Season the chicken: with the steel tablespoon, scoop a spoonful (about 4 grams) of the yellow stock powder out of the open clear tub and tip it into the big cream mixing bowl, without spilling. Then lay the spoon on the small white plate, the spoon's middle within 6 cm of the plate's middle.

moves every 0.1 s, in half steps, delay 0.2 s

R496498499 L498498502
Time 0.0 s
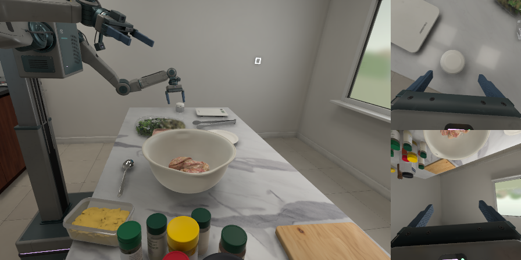C523 R458505418585539466536503593110e353490368 L468606623521592467412503452110e372580619

hold
R494500499502502498500
R494502499509504497500
R497508495515508496500
R497514493521512495500
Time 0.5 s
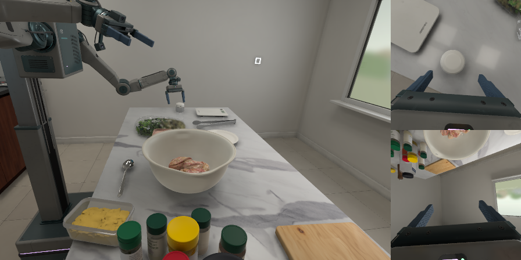C523 R458506418585539466537501593110e353492368 L468607623521592467412502452110e373580619

R498520489527516496500
R496526489534520493500
R496530487540524492500e508526501
R496538485546528491500e510532500
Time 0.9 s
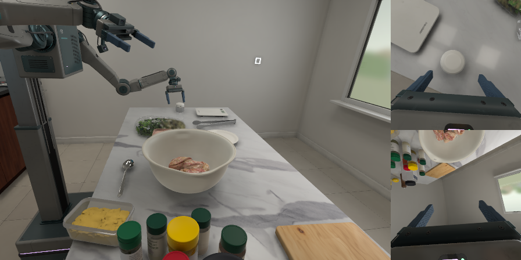C523 R459509416583542465544487589110e354493368 L469606623521592467412502452110e373580619

R497542483550532490500e508526499
R497548483555536489500e506534499
R495552483559542488500e506544501
R493558483563546486500e508546501 Le502498498
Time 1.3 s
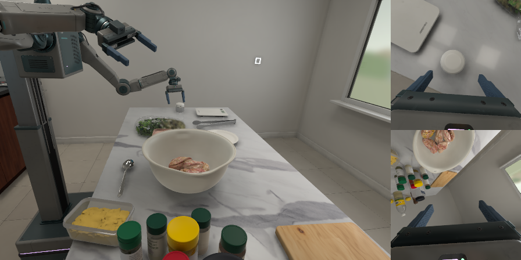C523 R459516414579548463557461572110e355499368 L469607623521592467412502452110e372580619

R491564482565550485500e508552501
R489568482567554485500e504554501
R487570482570558483500e507558507
R485576483572564484500e504560503
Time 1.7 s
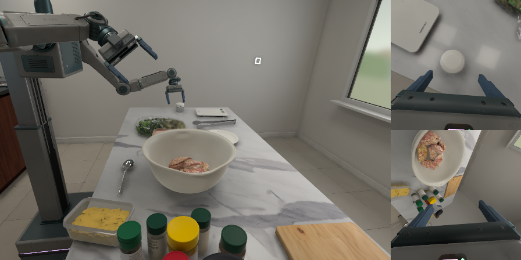C523 R459527411573556461568435534110e356507368 L468607623521592467412502452110e372580619

R483580483572568484500
R478580484570572483500
R476584486568574483500
R474586487566578483500
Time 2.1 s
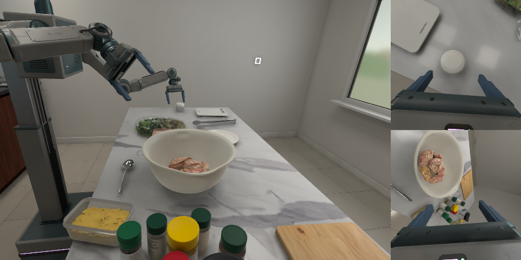C523 R456542408563567460560426471110e357517369 L468606623521592467412502452110e373580619

R471586491566580483500
R467586492562584482500
R464586494558586483500
R462586496555586485500
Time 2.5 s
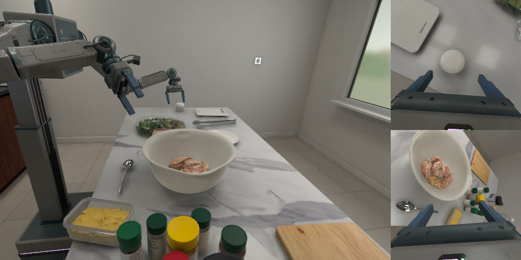C523 R453555407553575460533438428110e356527370 L469606623521592467412502452110e373580619

R462584500551586484500
R459582501547586486500
R457580503543584487500
R457574503538582488500
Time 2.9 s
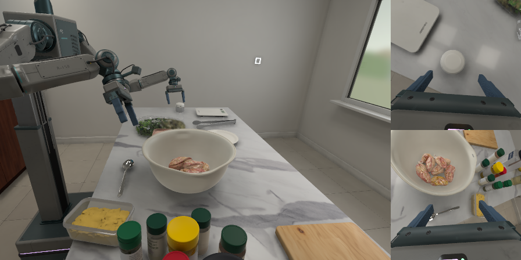C523 R447571406540583461485463408110e354538373 L469606623521592467412502452110e373580619

R457570505534580490500
R458566507530576491500
R460562510526572492500
R460558510523568494500
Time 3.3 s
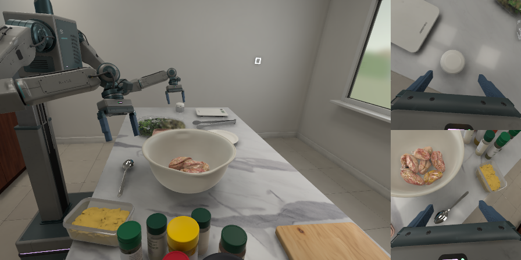C523 R441583407527589463442485420110e352546376 L468606623521592467412502452110e373580619

R462552510519564495500
R464546508517558497500
R466540509513552496500
R470534509511546498500
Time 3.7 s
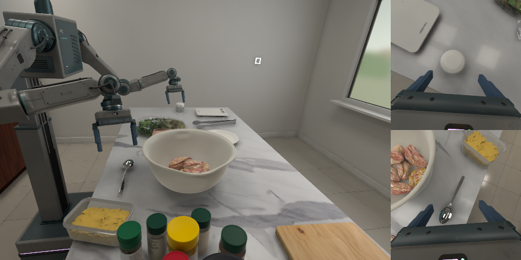C523 R435593408517592466416495447110e349554380 L468606623521592467412502452110e373580619

R472530508509540497500
R479524507506532499500
R483518505504526499500
R487510504504518499500
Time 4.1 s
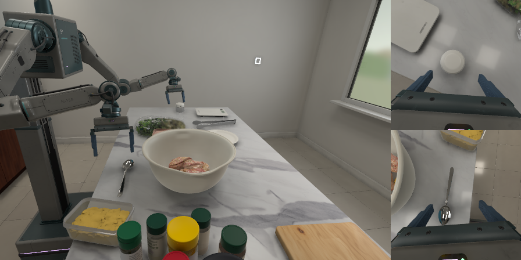C523 R431599409510594468405499469110e347558382 L468606623521592467412502452110e373580619

R491504503
hold
R496498501500502500500
hold
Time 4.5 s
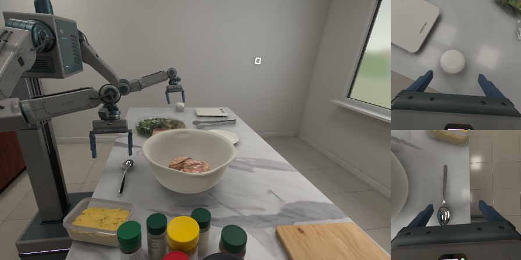C523 R429601410508595469403500477110e347559382 L469607623521592467412502452110e373580619

hold
hold
hold
hold
R496494501
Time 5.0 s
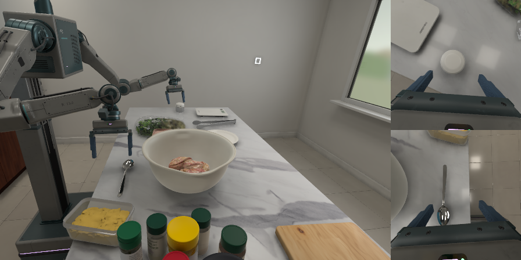C523 R429601410507595468403500477110e347559382 L468606623521592467412502452110e373580619

R493494503
hold
R496496501
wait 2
R509512497504502501460
R521528493510506502460
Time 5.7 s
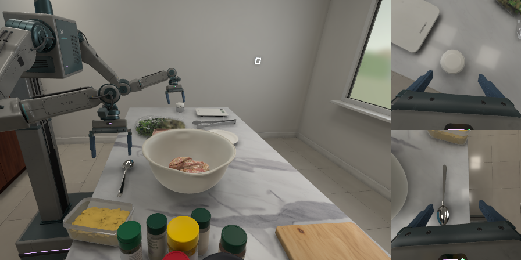C523 R429601410507595468403500477110e347558382 L468606623521592467412502452110e373580619

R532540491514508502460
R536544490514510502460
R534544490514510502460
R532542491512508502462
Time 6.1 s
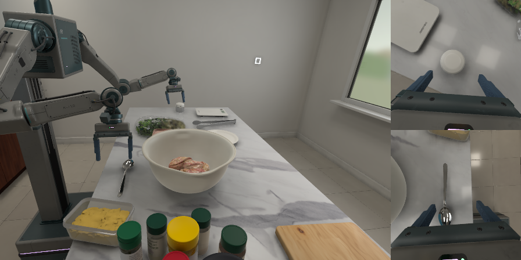C523 R433605409505596473402500480076e348563386 L468606623521592467412503452110e373580619

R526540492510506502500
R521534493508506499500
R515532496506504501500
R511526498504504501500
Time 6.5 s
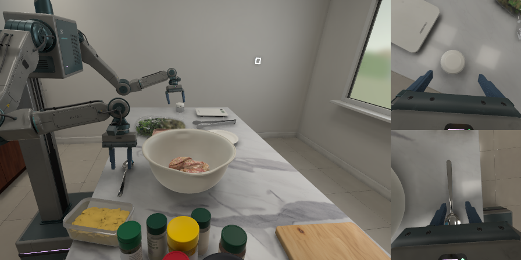C523 R438613407503598480401500485032e351569390 L469606623521592467412503452110e373580619

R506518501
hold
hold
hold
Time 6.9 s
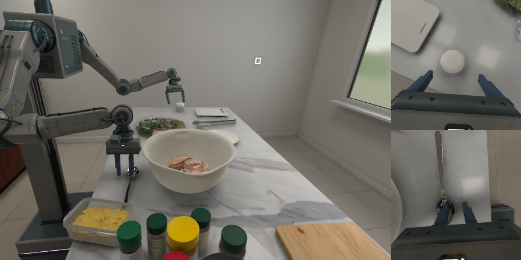C523 R440617406502598482401499487031e352571393 L468606623521592467412502452110e372580619

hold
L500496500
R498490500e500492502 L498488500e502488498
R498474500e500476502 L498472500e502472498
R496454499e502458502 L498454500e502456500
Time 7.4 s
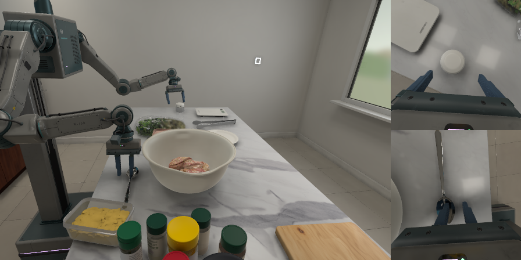C523 R441617406502598483401500487032e352571393 L469606623521592467412502452110e373580619

R496438501e502446498 L498438502e504446501
R496432501e502444498 L496434501e504442501
R496434501e504444501 L496436501e504442501
R498438502e504446503 L498440502e504442501
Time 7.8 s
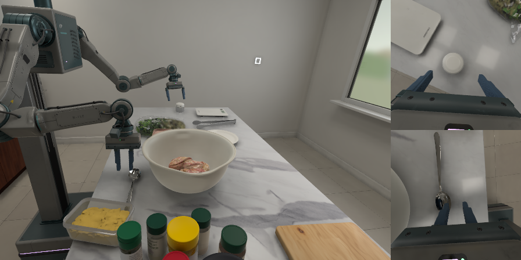C523 R440609406502598483401500487032e352563392 L469597623521592467412503452110e373572619

R498446502e501450504 L500446502e502444498
R498460502e500460510 L500460502e500450498
L498478502
R498490502
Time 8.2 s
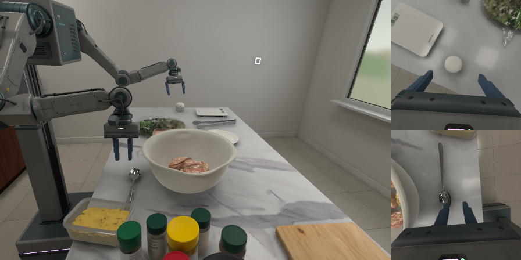C523 R440600406502598482401500487032e352554392 L469588623521592467412503452110e373563620

hold
hold
hold
hold
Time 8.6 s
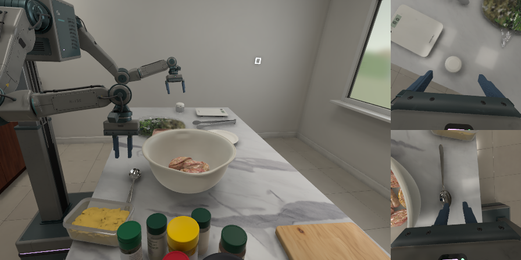C523 R440599406502598482401500487032e352553393 L469588623521592467412502452110e372561619

R505508483501498492500
R514522464503498484500
R523534447503498480500
R526536441504496478500
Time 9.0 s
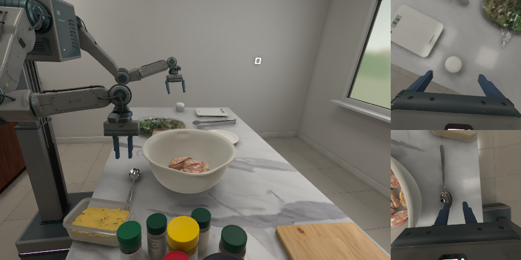C523 R441601404505598483401503486032e351551391 L469588623521592467412502452110e373561619

R526536441504496478500
R525534445504496478500
R521532459503498482500
R517530472500498486500
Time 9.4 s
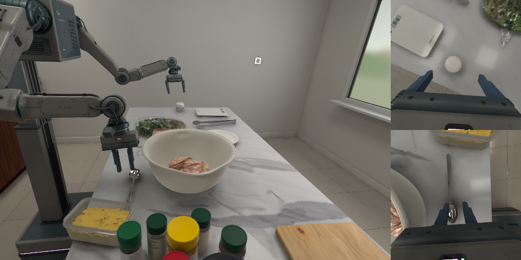C523 R446608394517597486402515485032e347547387 L469588623521592467412502452110e372561619

R511528486
R507528495
R506528501
R503526505
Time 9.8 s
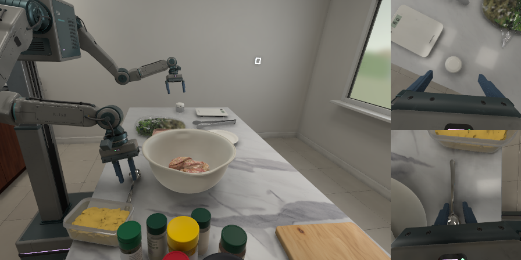C523 R449613390523596486404521484032e347548388 L469588623521592467412503452110e373561619

R501518504
hold
hold
hold
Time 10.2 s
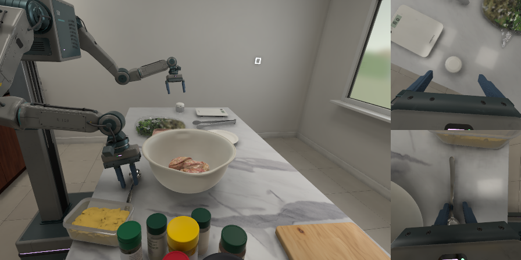C523 R450617391523596486404521484032e347552391 L469588623521592467412502452110e373561619

R496496499500500500481
R494496499
hold
hold
R496496501
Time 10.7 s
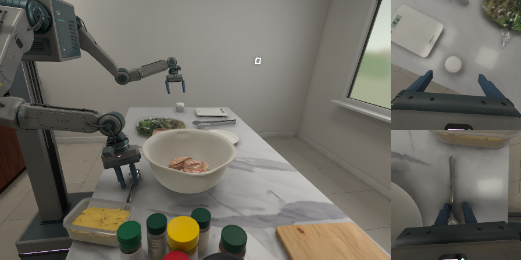C523 R449617390523596486404521484032e347551391 L469588623521592467412502452110e373561619

hold
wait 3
R500496502
R502496502
hold
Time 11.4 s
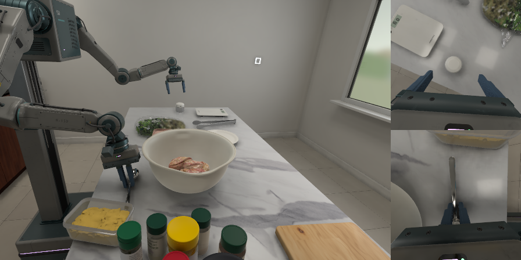C523 R449617390523596486404521484013e347551391 L469588623521592467412502452110e373561619

hold
hold
hold
R498496502500500498487
hold
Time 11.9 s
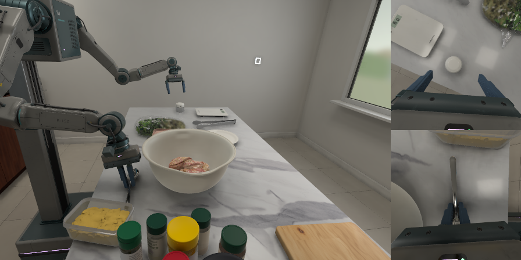C523 R450617391523596486403521484013e347551391 L469588623521592467412502452110e373561619

hold
hold
hold
hold
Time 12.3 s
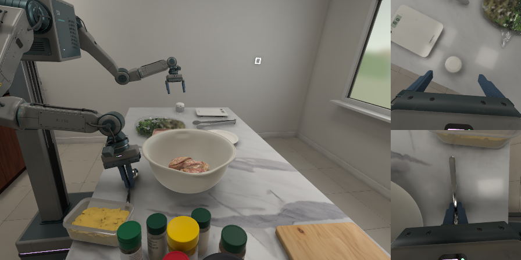C523 R450617391524596486404522484006e347551391 L469588623521592467412502452110e373561619

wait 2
R494476501494490499500
R491456503490480496500
R490436498485472495500
R491430492483466493500
R495430483481462493500
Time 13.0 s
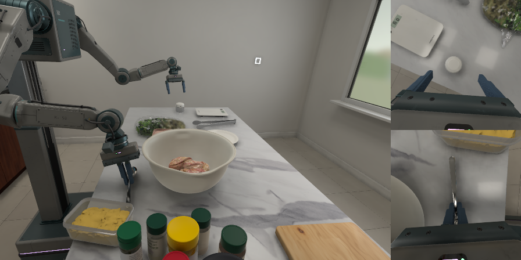C523 R449612391526595484406522475006e345547387 L469588623521592467412502452110e373561619

R501432472481460493500
R506436463481458493500
R514440454479458492500
R517444446479458492500
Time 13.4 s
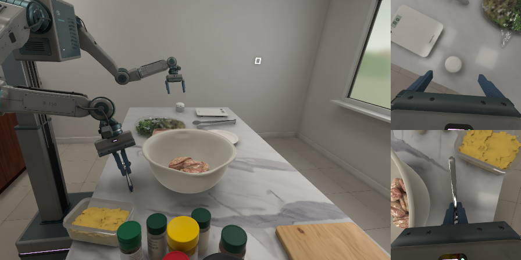C523 R449601386534592480415521452006e343533378 L468588623521592467412502452110e373561619

R520450441479458492500
R523454435479456492500
R525458433479456492500
R528462432479458492500
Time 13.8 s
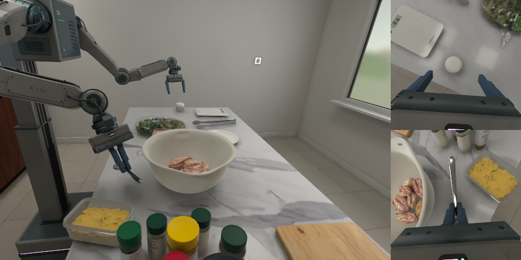C523 R453593377543588479431517430006e345516371 L469588623521592467412502452110e373561619

R530468430479458492500
R530472432479460492500
R527478436481462493500
R524482443483466493500
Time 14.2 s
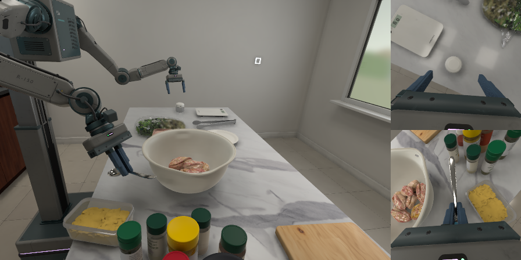C523 R458588365552583481451510413006e347504368 L469588623521592467412502452110e373561619

R522484451483468493500
R521488457485472493500
R518490463485472493500
R518492466487474494500
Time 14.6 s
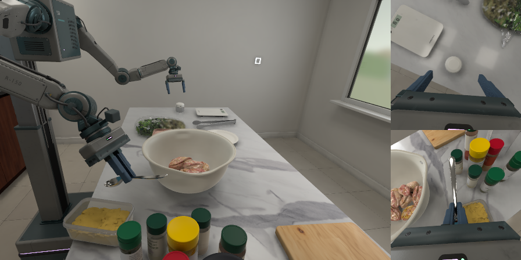C523 R463586356558580484469503405006e347506368 L469588623521592467412502452110e372561619

R517494468487474494500
R517496472487474494500
R516496476487476494500
R509498485490482496500
